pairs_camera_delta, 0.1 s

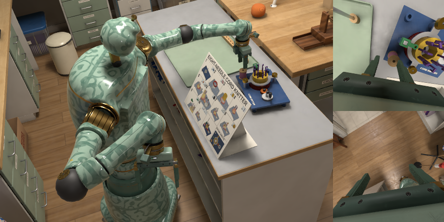R -26 239 1164, 10 95 31, -99 9 6, 110. L 396 -248 1852, 16 71 68, 27 64 -72, 49. Base. Camera 1241, -12 -73 -68

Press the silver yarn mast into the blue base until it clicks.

R: position x=+0 y=+0 z=+0 | L: position x=+3 y=-47 z=+21 rotation rx=+1.6 ry=+1.9 rz=-7.5 | base forward=+0 left=+0 turn_left=+0.0
